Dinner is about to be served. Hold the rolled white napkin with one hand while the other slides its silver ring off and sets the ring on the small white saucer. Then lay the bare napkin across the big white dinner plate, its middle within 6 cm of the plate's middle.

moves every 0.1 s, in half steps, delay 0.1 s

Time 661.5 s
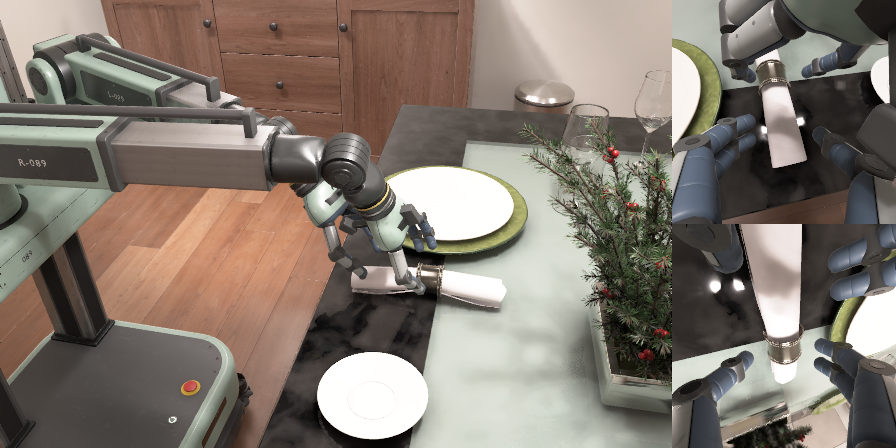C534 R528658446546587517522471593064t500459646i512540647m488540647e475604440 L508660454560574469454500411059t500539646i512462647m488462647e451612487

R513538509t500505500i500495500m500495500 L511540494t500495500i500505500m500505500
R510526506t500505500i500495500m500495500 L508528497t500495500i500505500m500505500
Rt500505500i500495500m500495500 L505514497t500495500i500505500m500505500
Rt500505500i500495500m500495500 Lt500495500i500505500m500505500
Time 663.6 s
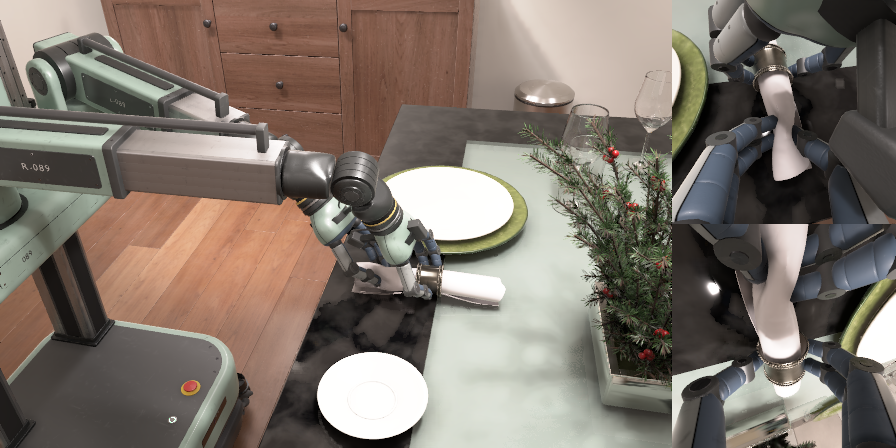C534 R530664447546587516522471593042t500470645i512530646m488528646e477609441 L509665452560574469454500411008t500512647i512487648m488486648e453617486

R524488494500500494500 L473494506i500508499
R535484493498500490500 L462492510i500508499
R546482490498500487500 L451492510
R553480488496500486500 L444494512t500492497i500507497m500506498
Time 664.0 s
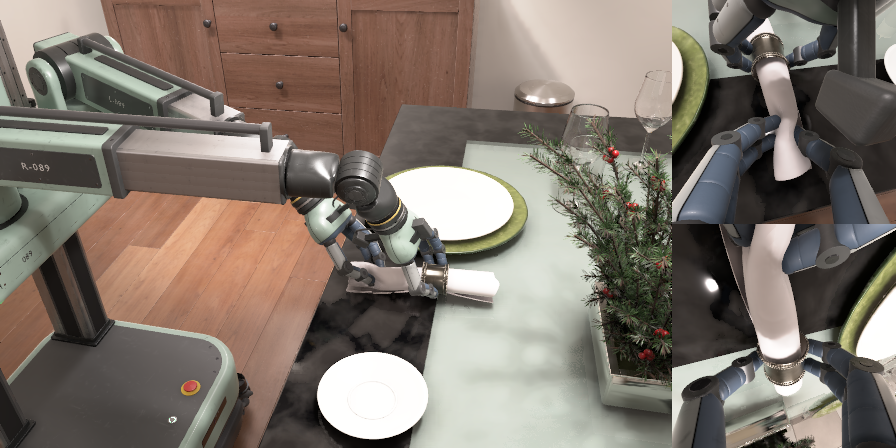C534 R534662446549586516521471593042t500470645i512530646m488528646e480609440 L505665454560574469454500411009t500514647i512490649m488486648e448616487

R556480488496500486500 L440496514t500487495i500510495m500510497
R554482486496500486500 L440496514t500482492i500514493m500513495
R549484490498500487500 L444498512
R543486490498500490500 L452498509
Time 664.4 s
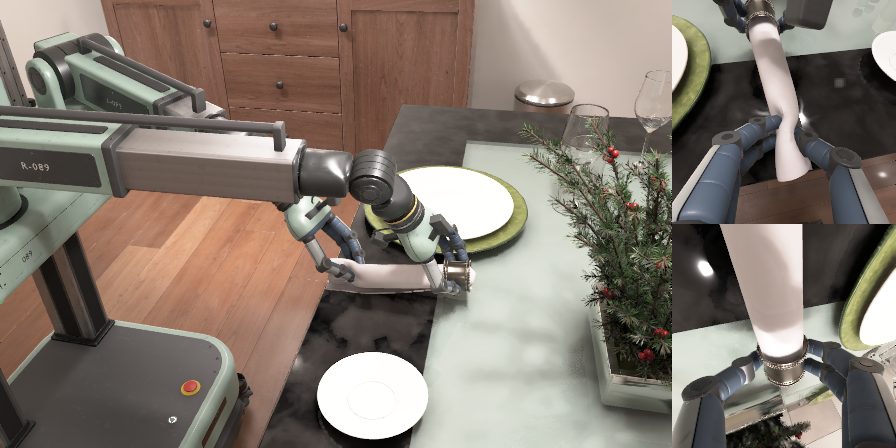C534 R543660444555582514519471594042t500470645i512530646m488528646e485608439 L496664456560574469454500411006t500512646i512490648m488488647e439616490

R539486489 L467498508t500484493
R536486483
R522482472
R503476457
